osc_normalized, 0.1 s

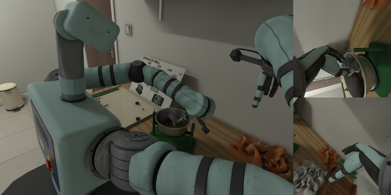R 441 -347 396, 0 0 -100, 100 0 0, 81, tips 13 -10 103, 18 89 104, 3 89 105. L 455 -102 191, -4 58 -81, -99 -15 -6, 30, tips 13 -18 105, 17 -61 106, 4 -61 105. Base. Camera -69 -441 629, 57 65 -50, 75 -66 0

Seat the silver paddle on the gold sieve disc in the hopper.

[0.000, 0.000, 0.000, 0.000, 0.000, 0.000, -1.00, 0.000, 0.000, 0.000, 0.000, 0.000, 0.000, 0.000, 0.000, 0.000, -0.005, 0.028, -0.039, 0.002, 0.000, -0.007, 0.26, 0.000, 0.000, 0.000, 0.000, 0.000, 0.000, 0.000, 0.000, 0.000, 0.000, 0.000, 0.000]
